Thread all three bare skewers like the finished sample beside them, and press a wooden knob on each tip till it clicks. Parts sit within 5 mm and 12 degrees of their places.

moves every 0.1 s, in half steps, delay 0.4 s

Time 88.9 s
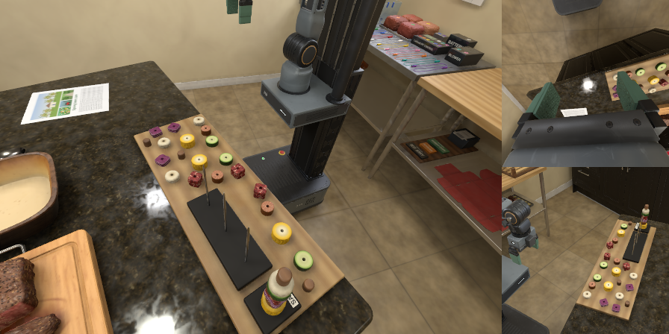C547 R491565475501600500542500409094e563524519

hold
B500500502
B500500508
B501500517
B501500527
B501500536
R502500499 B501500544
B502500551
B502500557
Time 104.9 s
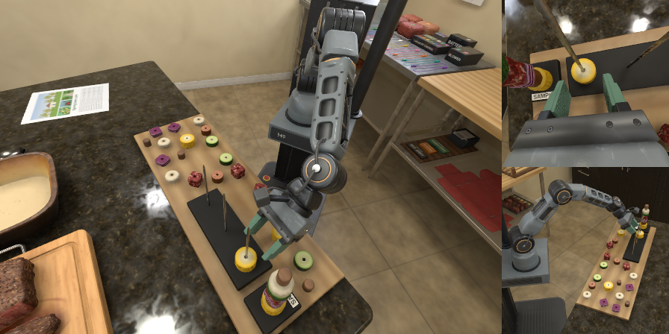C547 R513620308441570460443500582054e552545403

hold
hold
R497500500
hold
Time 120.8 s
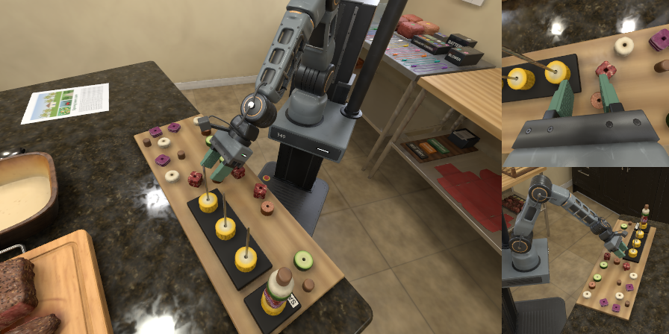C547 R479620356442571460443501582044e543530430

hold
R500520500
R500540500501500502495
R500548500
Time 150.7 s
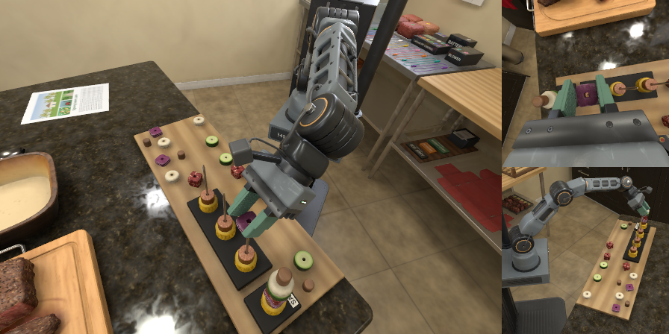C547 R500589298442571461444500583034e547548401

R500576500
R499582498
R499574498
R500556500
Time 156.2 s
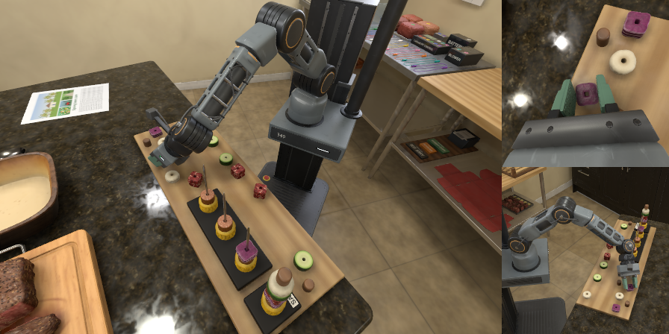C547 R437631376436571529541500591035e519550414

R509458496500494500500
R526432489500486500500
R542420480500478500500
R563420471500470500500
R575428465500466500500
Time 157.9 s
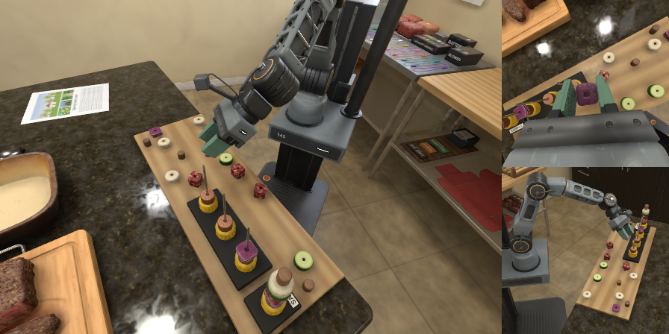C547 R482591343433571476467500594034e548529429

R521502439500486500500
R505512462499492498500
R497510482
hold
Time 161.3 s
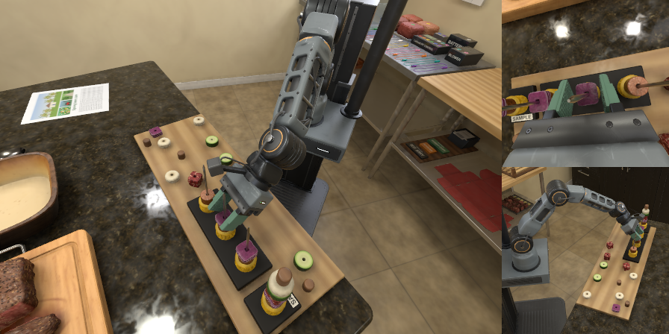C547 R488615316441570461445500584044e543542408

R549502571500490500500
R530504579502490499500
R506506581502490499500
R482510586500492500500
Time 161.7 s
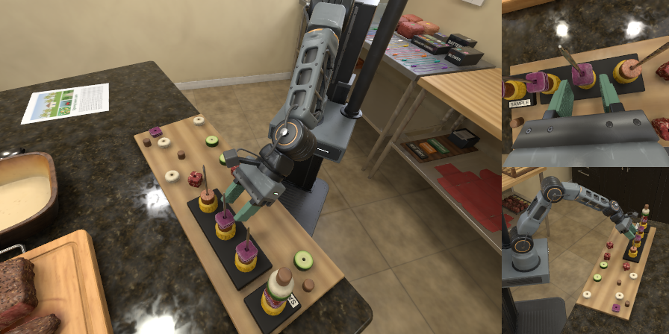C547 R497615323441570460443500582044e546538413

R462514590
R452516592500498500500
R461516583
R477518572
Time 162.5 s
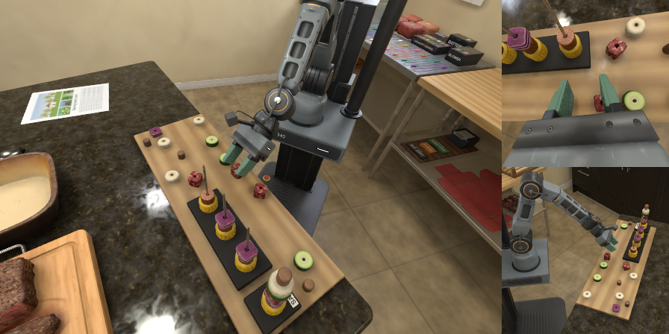C547 R493619359445570455436500577044e550526437

hold
hold
R500518500
R498538501500500500495
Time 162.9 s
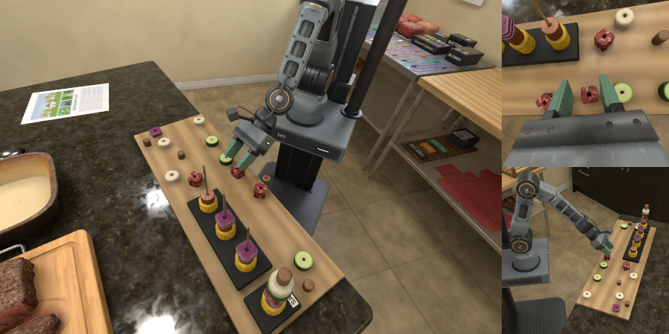C547 R494620364445570455436500577044e551526439

R498548501
R500542500
R500524500
R500508500499500498495
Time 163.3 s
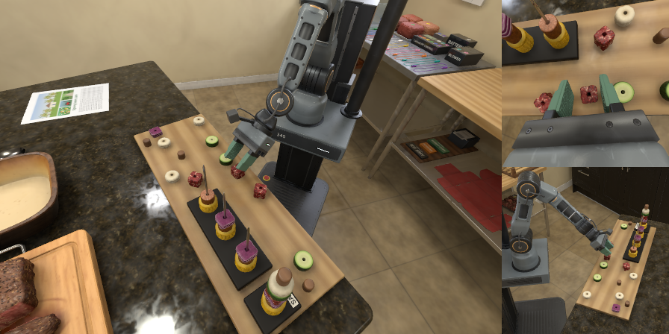C547 R494623364445570455436500577044e550526438

hold
R500500500500500500495
hold
hold
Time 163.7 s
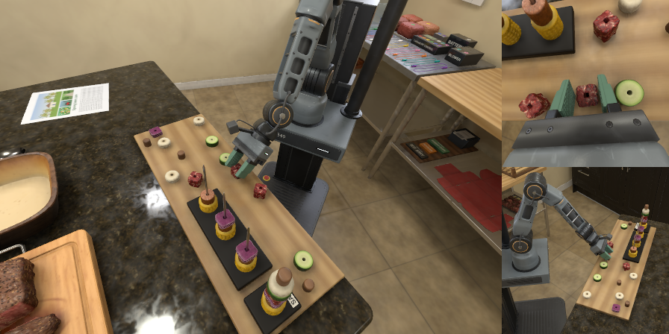C547 R494630364445571455437500577034e547528433

hold
R500492500500500500497
R500480497
R503470493
R504464488
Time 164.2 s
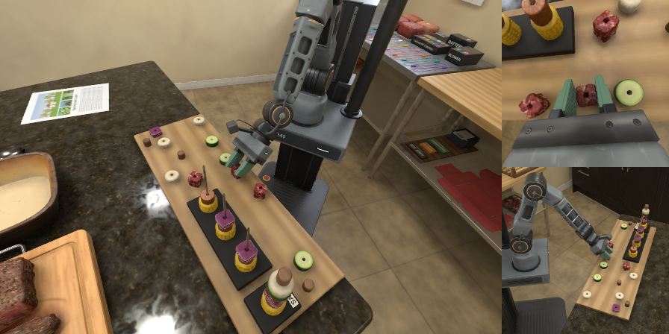C547 R494630364445571455437500577032e547528433

R503462481
R506462477502500499500
R507464471
R509464467500502500500
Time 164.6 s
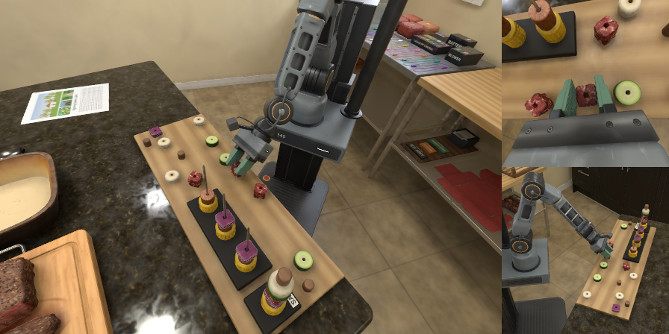C547 R494626363445571455437500577032e549527436

R512462458
R513458449500504500500
R516452435
R520448423500504500500
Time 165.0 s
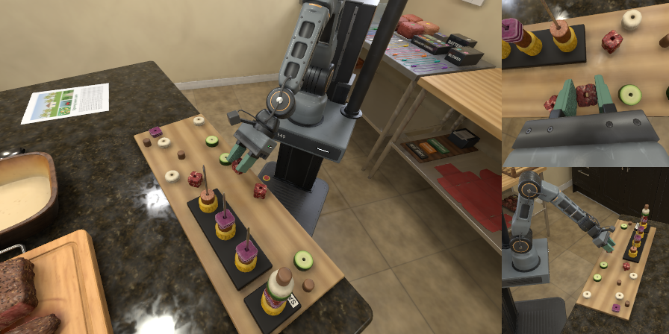C547 R495619358446571455437500577032e550526437

R522448416500506500500
R523450411500506500500
R521450407500504500500
R521450407500504500500
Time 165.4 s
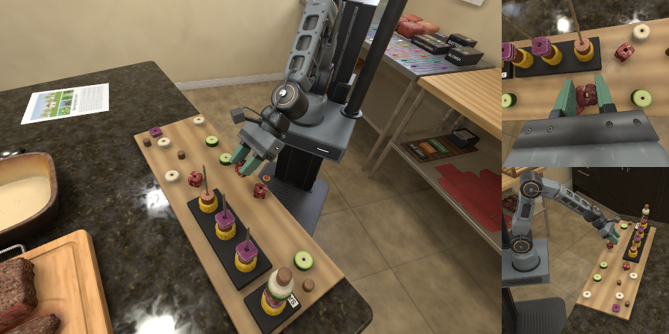C547 R498609346444571456438500579032e552527433

R521450407499504498500
R518454410499504498500
R512458416
R507464427
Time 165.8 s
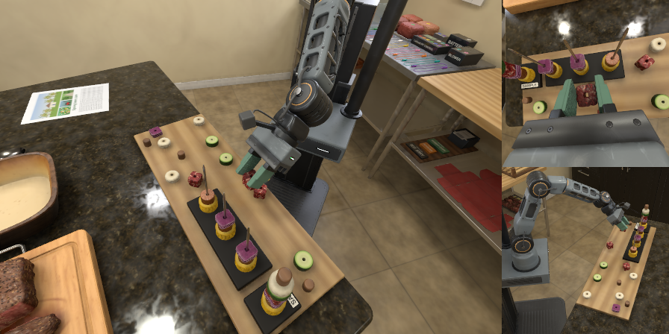C547 R503598327442571459441499581032e551532422

R499474447498500501500
R493484466
R494492485
hold
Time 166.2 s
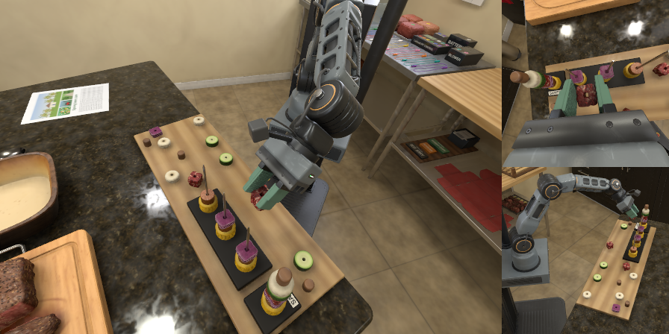C547 R506589308442571461444500583032e551540409

R500498500
hold
R499500498
R488502494
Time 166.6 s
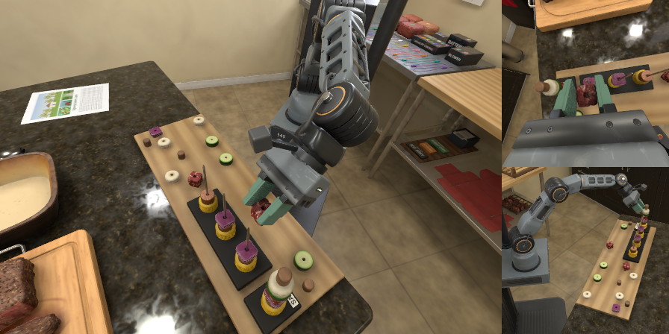C547 R506586302442571460443500582032e550543405

R479502488
R474502484500502500500
R477500484
R484504491
R492508496
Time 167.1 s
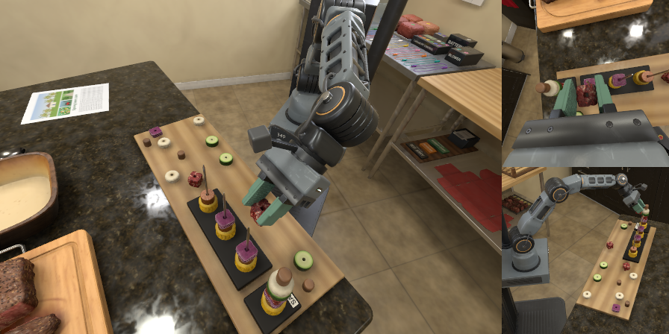C547 R504586301442571460443500582032e549545404

R499512498
R499518498
R500536500
R500554500
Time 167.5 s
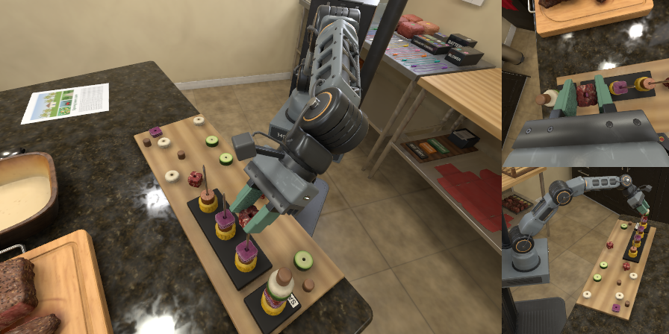C547 R500587299441571461444500583032e548547401

R502574499
R499586498
R499574498
R500548500500500500509
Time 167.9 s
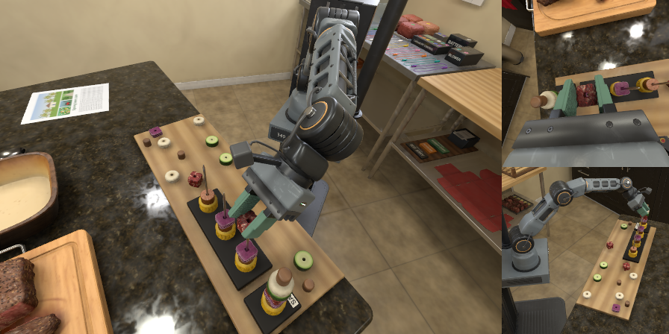C547 R500593298441571460444500583032e547548401

R500524500
hold
hold
hold
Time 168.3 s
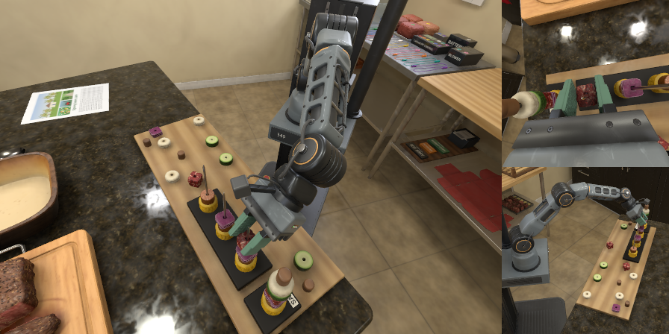C547 R500608298441571461444500583031e547551398

hold
R511484509500498500505
R526468521500496500500
R540448540498492501500
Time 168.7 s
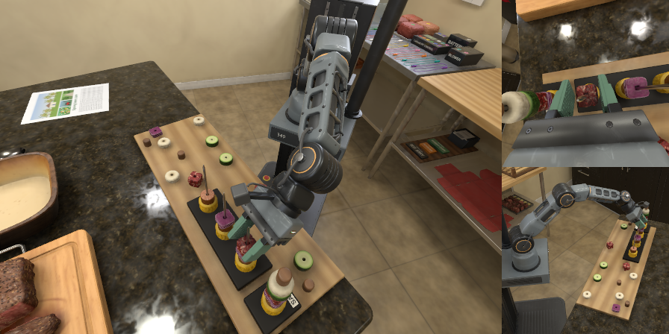C547 R500610298441571461444500583041e547551398

R545438554498490504500
R535438568497488507500
R524446576497486507500
R507460583496486508500
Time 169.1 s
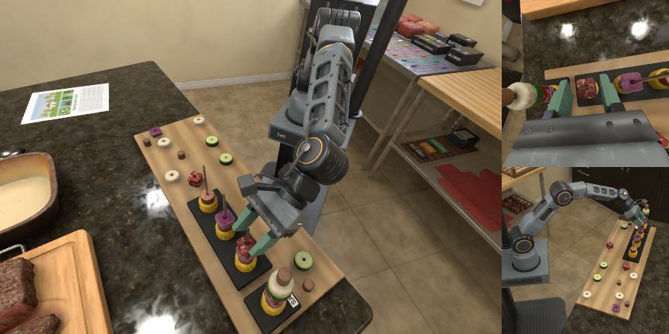C547 R505604302442570459442500581046e549545403

R491470589497488509500
R477484596499492508500
R463494601500494507500
R450506600500496507500
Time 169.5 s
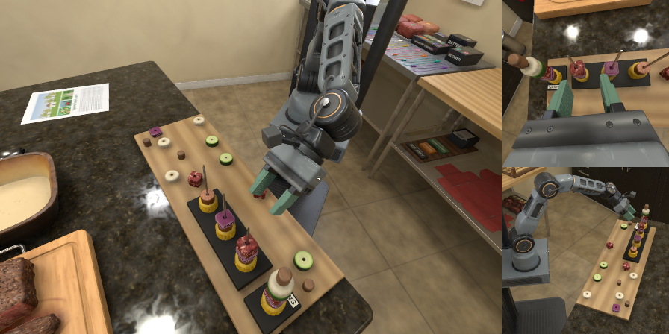C547 R510593318443566451434499575046e553532421

R442514599502498506500
R436520593501500504500
R432522591502502503500
R427526587504504502500
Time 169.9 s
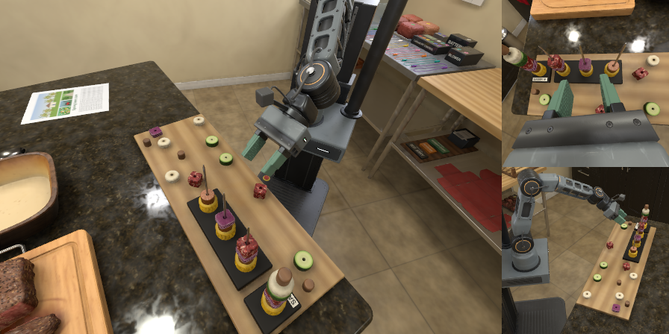C547 R503591338442562447430496572046e555525439

R423528585503506500500
R420530580502506499500
R417530577503508498500
R415532574504508495500
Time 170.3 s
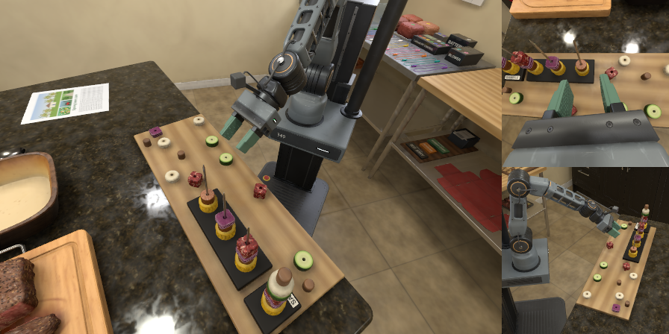C547 R489596358440561448431494572046e556524448

R413532571504506495500
R412532569501506494500
R410534567503506493500
R408534564503504493500
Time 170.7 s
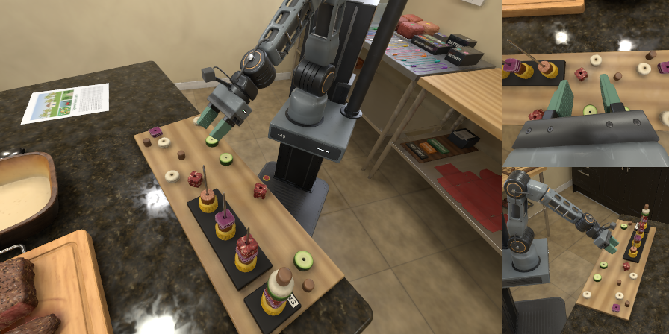C547 R472602374440564452434494575046e552524449

R409534561501502492500
R407534560501502492500
R408534557501500494500
R410534553501502494500
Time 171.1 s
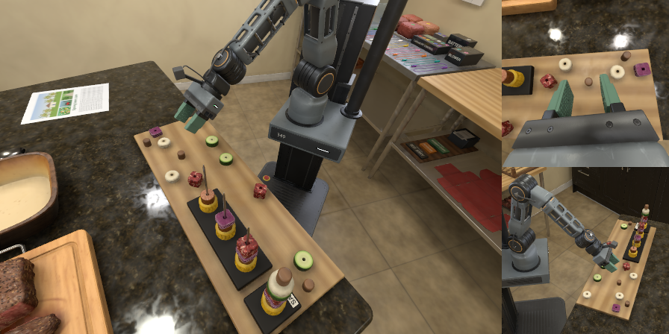C547 R453609387441567455436496577046e542526446

R415532549
R434524538499504498500
R455516526500504500500
R478506513
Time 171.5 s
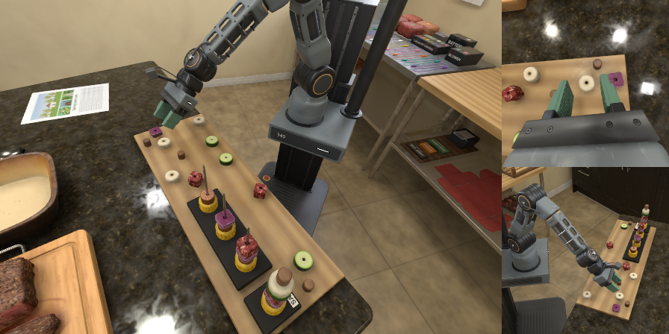C547 R434617399445570455437499577046e527532445

R491502504
hold
hold
hold
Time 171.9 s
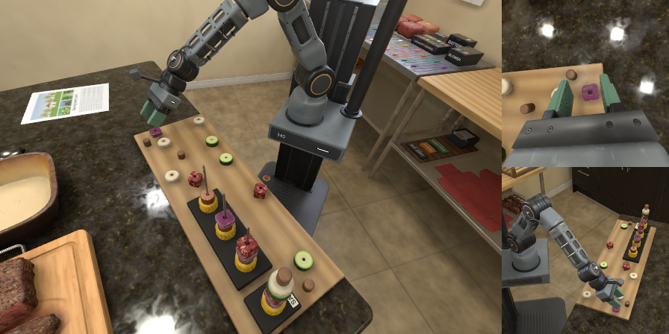C547 R424621405445571456438500579046e518536446

hold
R502522499
R503544498500498500495
R502556499
R500548500
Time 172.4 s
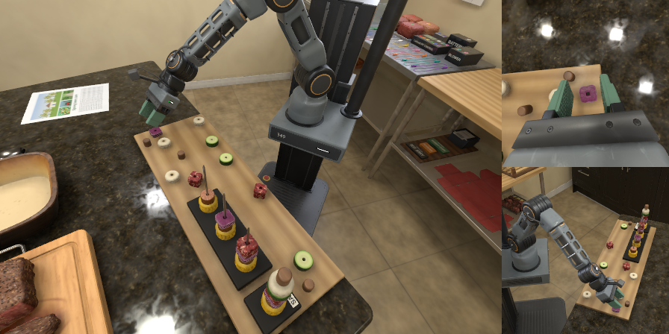C547 R424621405444571456438500579046e518536446

R500530500500500500497
hold
hold
R502498499500500500495
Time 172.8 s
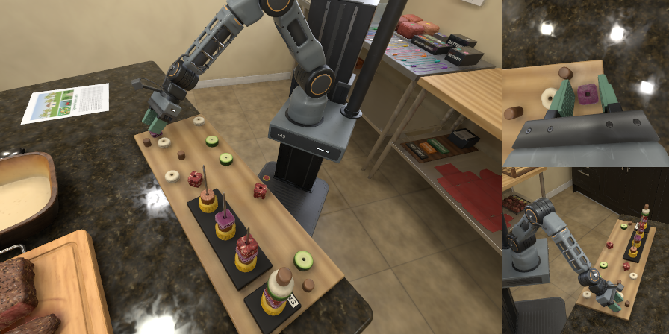C547 R424630405445571456438500578041e514540444

hold
R500500500
R500500500500500500497
hold
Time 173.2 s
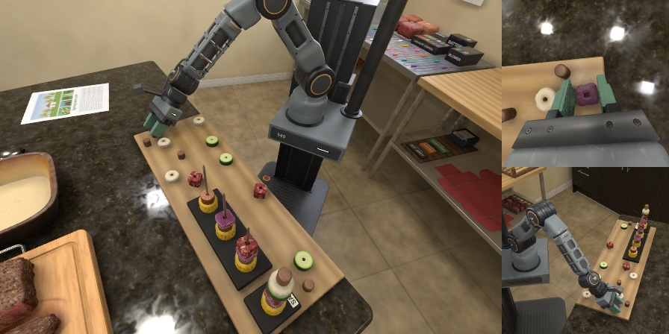C547 R424631405445571456438500578035e513540444

R500500500
hold
R500496500
R505480497500498503500
R514460488499498506500
R530442469499496508500
R546434451500496510500
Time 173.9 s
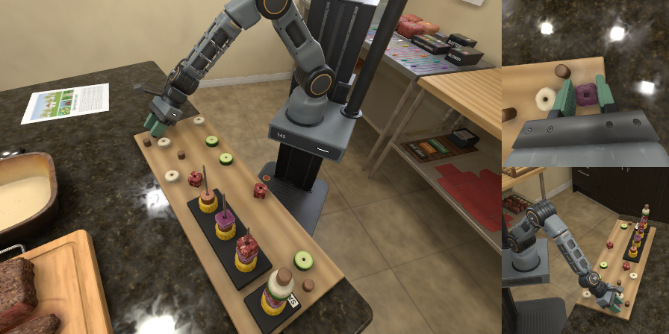C547 R424631405445571456438500578034e513540444

R559436437500502510500
R564442431501508509500
R568448426502510506500
R570452425503510505500
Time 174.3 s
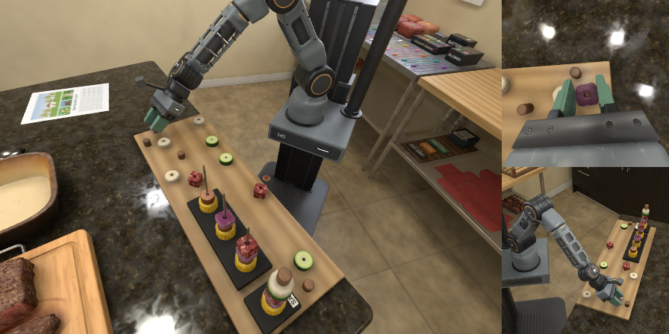C547 R429621399442567454436497577034e522534444

R570458425502510503500
R571460424502508499500
R570462422502508496500
R572462421501508494500
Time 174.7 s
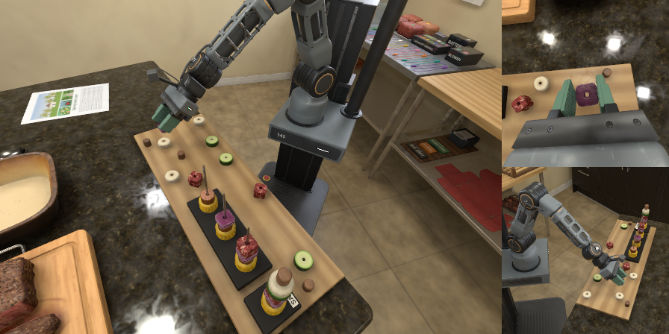C547 R441610386436565458440493580034e532530442

R572464421501508492500
R571464419499506488500
R569464418500504486500
R568466419498502487500
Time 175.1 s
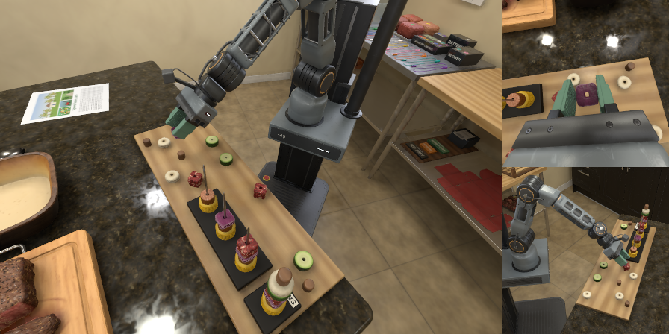C547 R458601368434566465447492584034e543527440

R563466419496496491500
R558466423495490496500
R539472437493490500500
R520482455494492502500
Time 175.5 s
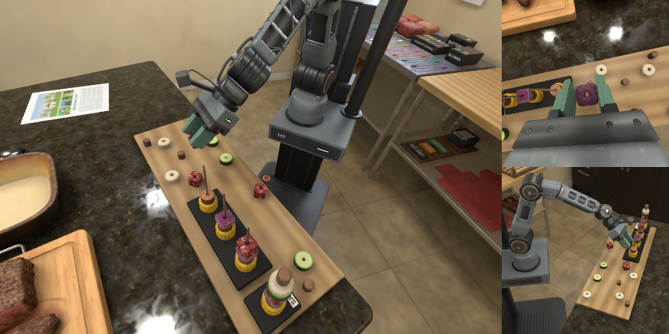C547 R473593352439572467449496586034e546527435

R506492477
hold
R500498500
hold
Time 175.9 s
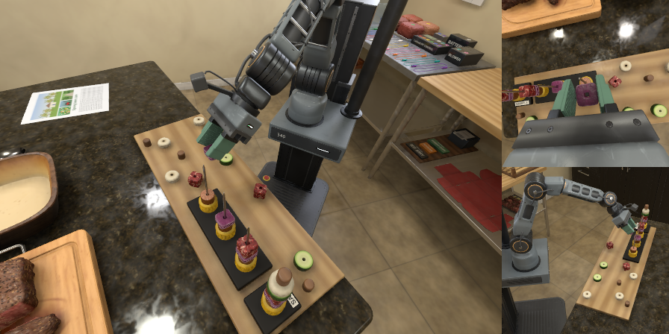C547 R482588338442571461444500583034e547529431

hold
R500500500
R495500496
R485502489
R477502484
R474502484500502500500
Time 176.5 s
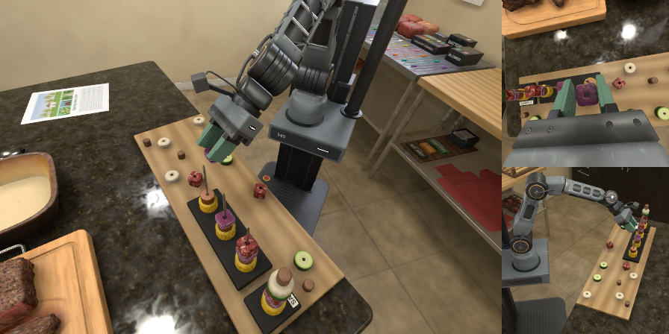C547 R482587337442571460444500583034e547529431

R479504488
R487506492
R495510496
R500514500
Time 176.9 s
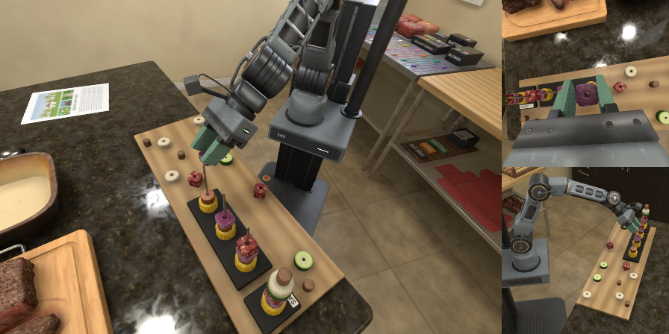C547 R478588335442571460444500583034e545530427

R500524500
R500536500
R500552500
R500570500
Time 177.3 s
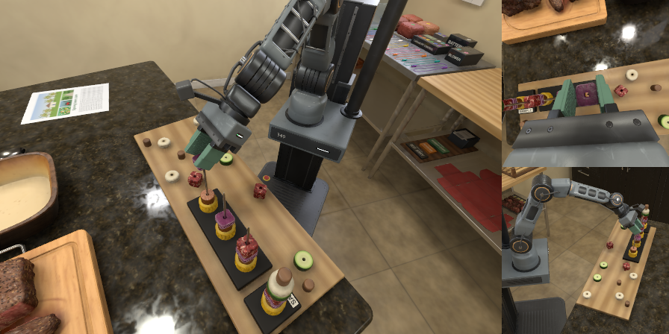C547 R476590334441571461444500583034e544531426

R499580498
R499578498
R500564500
R500546500
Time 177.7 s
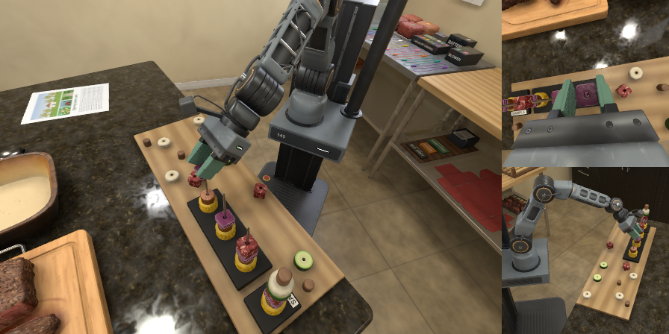C547 R476600334441571461444500583034e542533423

R500526500498500501510
R500510500
R500502500500500500500
hold
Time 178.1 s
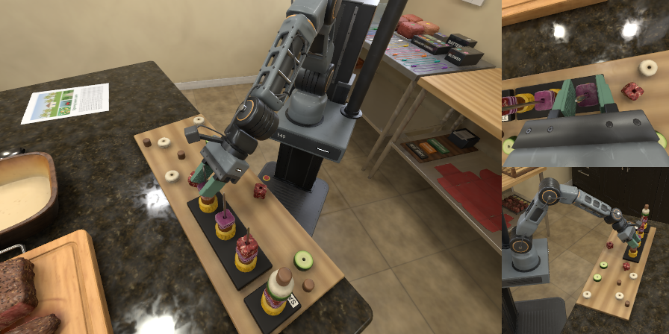C547 R476614333441571461444500583034e540536419

R500500500
hold
hold
hold
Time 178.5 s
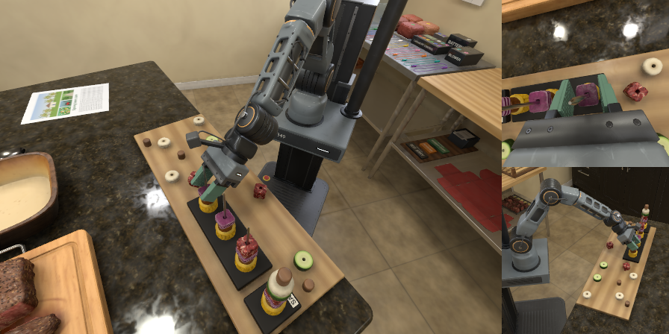C547 R476615333441571460444500583044e540536418

R514498510
R527498518500504500500
R539498524500514500500
R542502525500524500500
R542502525500532500500
R542504525500534500500
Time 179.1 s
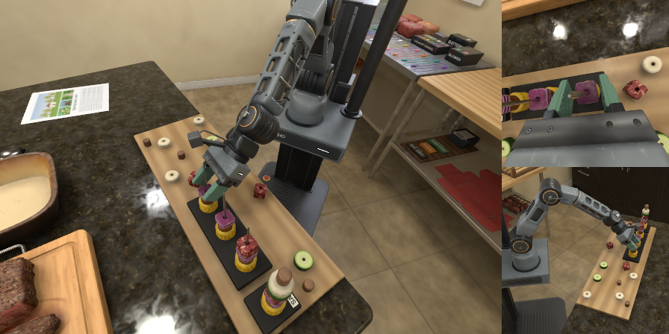C547 R478615335441571461444500583044e540536419

R543506524500536500500
R545508522500536500500
R545508520500536500500
R544510518500536500500
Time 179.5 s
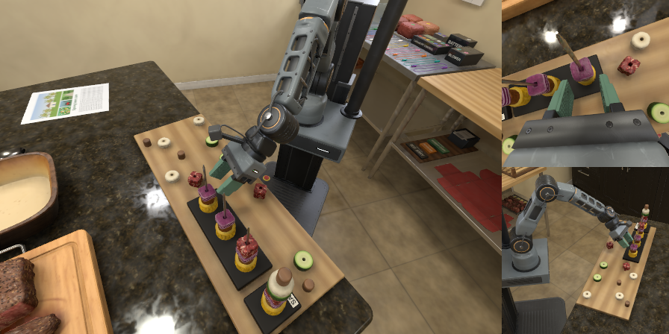C547 R488615341434571474463500593044e546534420

R544512518499536498500
R544514518500536497500
R542512515502534499500
R540512511500532500500
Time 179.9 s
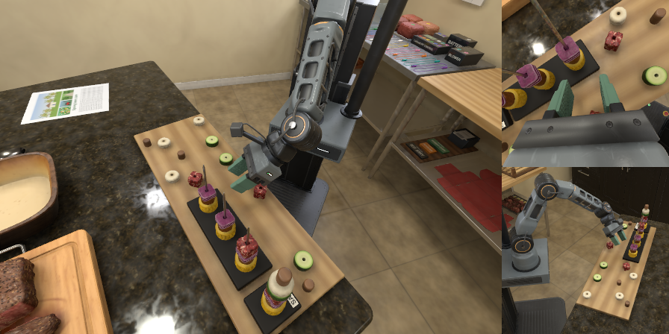C547 R496617345430570489485500599044e549534419

R533512509500524500500
R525508507500516500500
R513504505500508500500
hold
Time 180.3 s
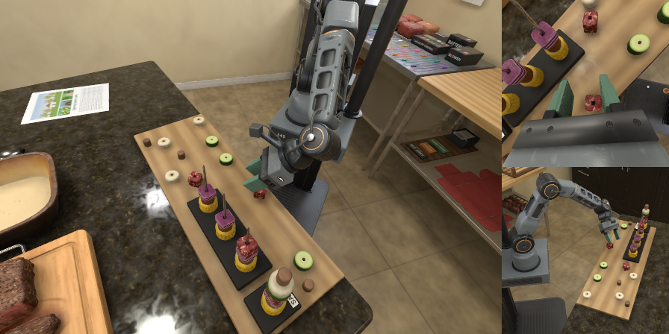C547 R506619348430570509513500599044e552537413

hold
R499500498
R499504498
R497520500502496499500
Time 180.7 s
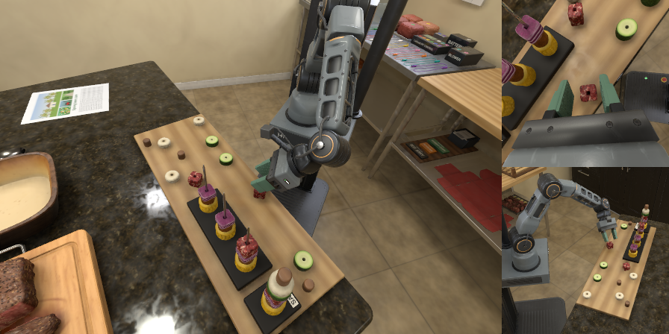C547 R509621350430570515521500598044e554537412

R494538499502492499495
R496546498
R499542498500496500500
R500524500
hold
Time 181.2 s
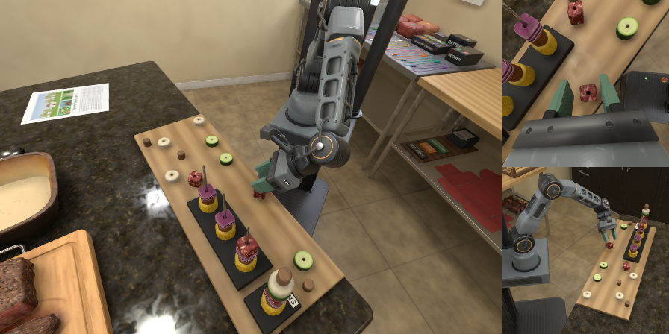C547 R509623349431571514519500598044e553539410

R500500500500500500495
hold
R500500500500500500496
hold
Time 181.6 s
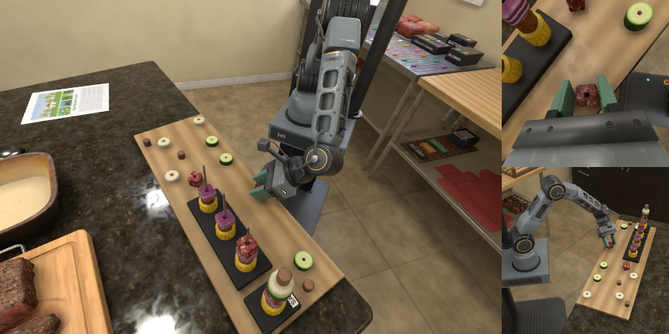C547 R508630349430571512517499599039e553540408

R500500500500500500496
R500500500
hold
hold
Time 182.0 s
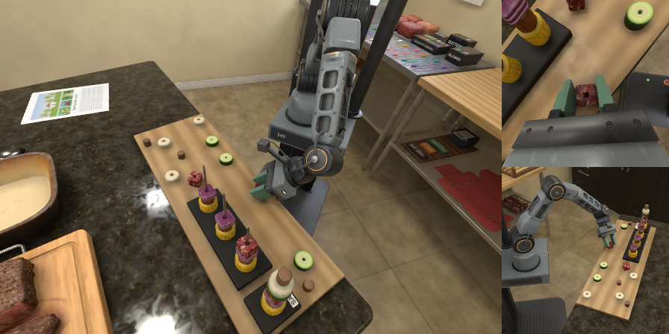C547 R509630349430571512517499599033e553541408

hold
R500480500
R499458498497496500500
R495440493497488500500
R495434489500478500500
R491428480501470502500
